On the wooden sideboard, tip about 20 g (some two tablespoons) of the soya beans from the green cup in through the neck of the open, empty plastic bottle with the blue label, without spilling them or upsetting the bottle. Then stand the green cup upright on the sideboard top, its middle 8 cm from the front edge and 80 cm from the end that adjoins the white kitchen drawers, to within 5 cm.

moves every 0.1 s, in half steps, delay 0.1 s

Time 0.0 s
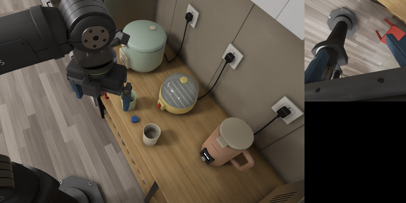C557 R480611319500600500597500475110

hold
R502502508
R505502520
R510512540
R515528563
R519548579
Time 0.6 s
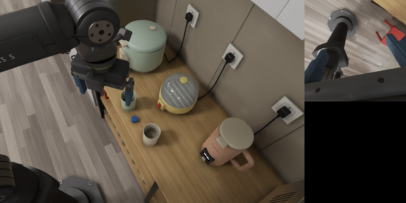C557 R482614328500600500597500475110

R520560584
R520568581
R520574581
R519578575
R519582575
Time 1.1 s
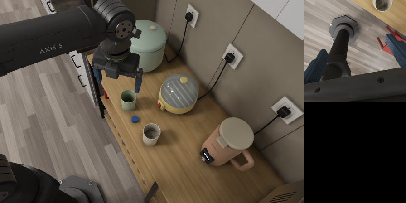C557 R487633349500600499597500475110

R518580569
R518584569
R516586565
R516588562
R515592561
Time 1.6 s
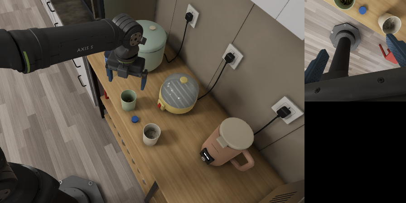C557 R492655367500600499597500475110

R514592559
R514592555
R513596553
R511590542
R507578531
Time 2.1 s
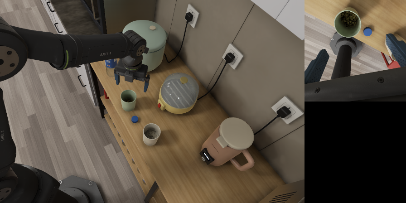C557 R496680381500600499597500475110

R505556516
R502538508
R501520502
hold
hold
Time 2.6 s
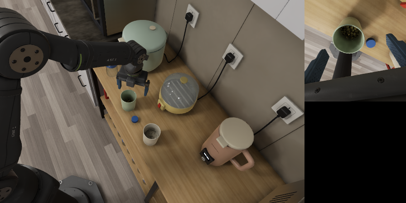C557 R496690384500600500597500475110

R500500500500500500495
R493508500
R487520501500500500494
R481540500500500500494
R481556500
R486560499500500500494
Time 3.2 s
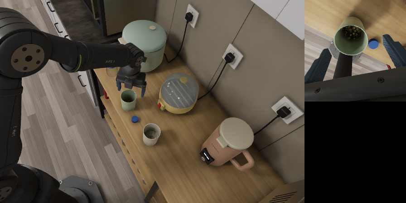C557 R493696384500600500597500475099

R493556500
R497540499502500499495
R498524501
R500510500
R500504500
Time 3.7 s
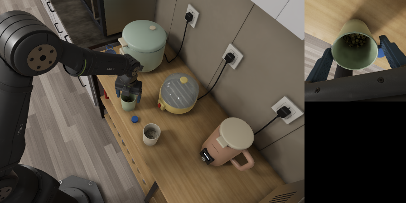C557 R492707384500600500597500475088

hold
R500500500500500500494
hold
R500500500500500500494
hold
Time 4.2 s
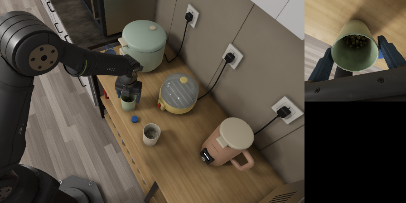C557 R492707384500600500597500475076

R500500500500500500494
hold
hold
hold
R500488500500500500494
R498474504
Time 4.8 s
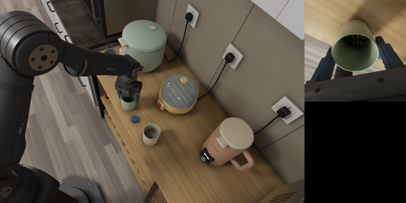C557 R492707384500600500597500475074

R497450514498500497500
R492430526496500489500
R488420538494498478500
R485418549491498470500
R485426553489498467500
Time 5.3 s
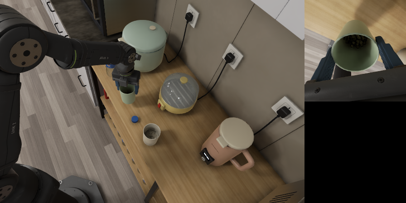C557 R490691390511599497596488476074

R484432556490498464500
R486440555491498466500
R484442556491498466500
R484446556488498465500
R483450554488498465500
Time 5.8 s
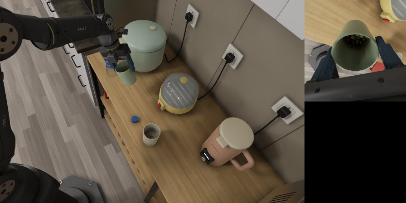C557 R486674404542590488588456481074

R485454553491498466500
R484456551491496466500
R484460551488496465500
R484462551488498465500
R487466548491498466500
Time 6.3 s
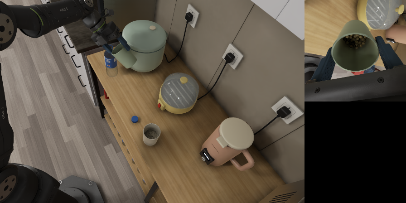C557 R482662419568571481570429488074

R486470546490498464500
R486478543488498465500
R488484538489498467500
R491490528492498472500
R493498520493498476500
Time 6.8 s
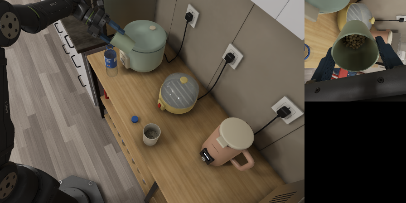C557 R478655430587544477545411497074

R497504511495498484500
R500508504497498490500
hold
R500502500501500497500
hold
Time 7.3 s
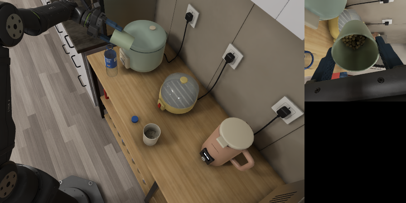C557 R478656432591534477535406500074

hold
hold
hold
hold
hold
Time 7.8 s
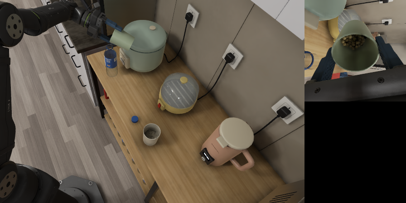C557 R478656432591534477535406500074

hold
hold
hold
hold
hold
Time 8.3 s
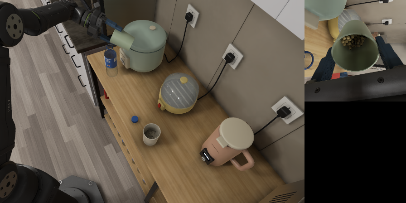C557 R478656432591534477535406500074

hold
hold
hold
hold
hold
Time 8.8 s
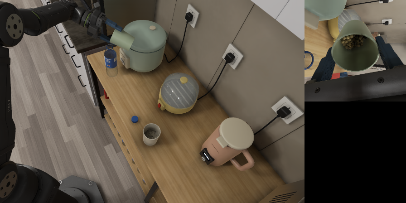C557 R478656432591534477535406500074

hold
R500500500493498500500
R500500500484494500500
R500500500474492499500
R500500500466490494500
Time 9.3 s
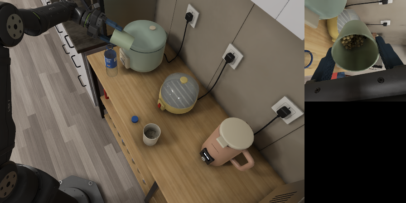C557 R478656432592532477535407508074

R498502501461490489500
R497502499457492483500
R496504500460494480500
R493502500472496477500
R492500495504500476500
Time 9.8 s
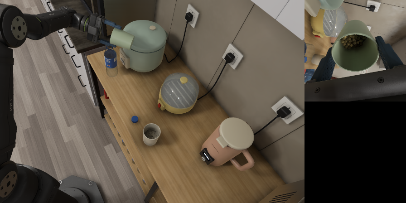C557 R477656432596512476522412543074

R495498487541504478500
R495498484559504478500
R495498487553502480500
R498498501505500492500
R501498513456500505500
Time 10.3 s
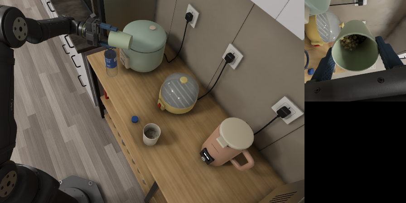C557 R476656429597501476504401511074

R503500517432502511500
R503500512437500507500
R500498500485500498500
R496498489539498488500
R495498484566498482500
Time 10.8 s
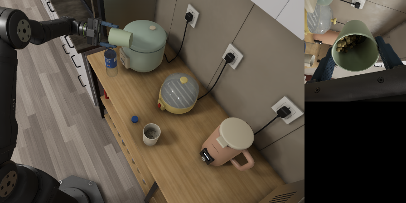C557 R476656432597497476508410543074

R495498487561498482500
R500500500511500496500
R503500512460502510500
R505500516435504516500
R503500512438502514500
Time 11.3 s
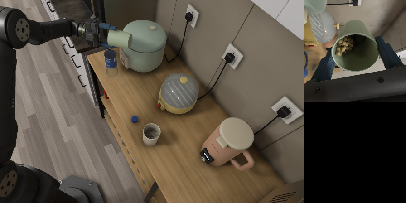C557 R476656431597496475504406533074

R500500500487500501500
R496500489540498490500
R495500484567496483500
R497500488561496485500
R500500500512500497500
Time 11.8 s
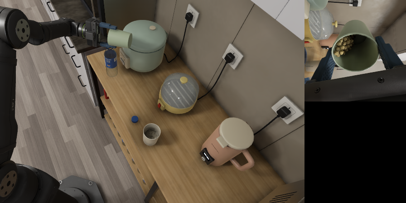C557 R475656430597495476500402519074

R502498511460502510500
R505500516435504516500
R503500512438504514500
R500500500488500503500
R497498488540496490500
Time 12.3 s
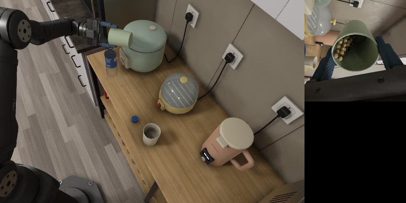C557 R476656432597495475508414550074

R497498483567496483500
R497500488561498485500
R500500500512500497500
R503500512458502509500
R503500517432504515500
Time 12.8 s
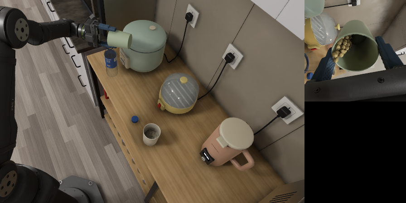C557 R475656430597495476500402521074

R503500512439504515500
R500500500486500504500
R497500488540498490500
R495500484566496482500
R497500488561496485500
